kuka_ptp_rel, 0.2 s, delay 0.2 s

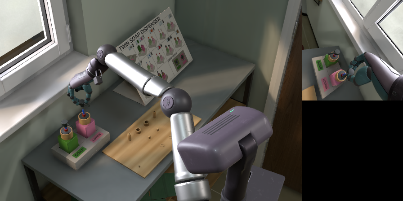R joints 52 56 48 44 -8 67 -54, 662 -287 219, 0 1 -100, 89 45 1, 19, tips 15 29 124, 24 62 126, 6 64 125, -10 43 56, -22 42 51. Torso joints 609. Base. Camera -155 716 1354, 34 -66 -67, -89 -45 -1

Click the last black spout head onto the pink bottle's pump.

PTP_REL {A1 0.10, A2 0.26, A3 -0.08, A4 0.38, A5 0.01, A6 -0.53, A7 -0.23}
GRIP(3.9)
